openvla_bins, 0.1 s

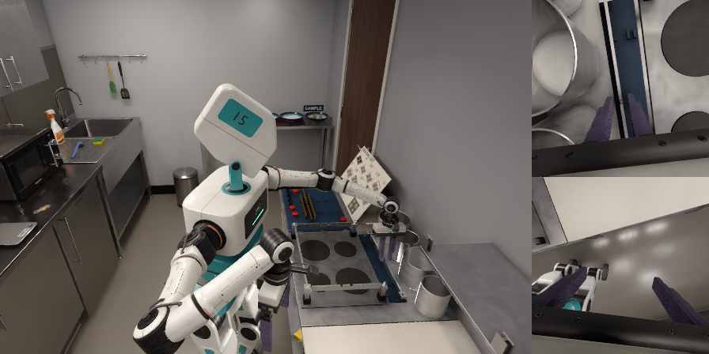R 27 380 846, 1 88 47, -35 45 -82, 128. L 534 360 1452, 1 94 34, -100 3 -3, 28. Base. Camera 1046, -1 -88 -47

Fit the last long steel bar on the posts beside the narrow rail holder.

128 128 128 128 128 128 255 128 132 131 128 128 128 55 128 128 128
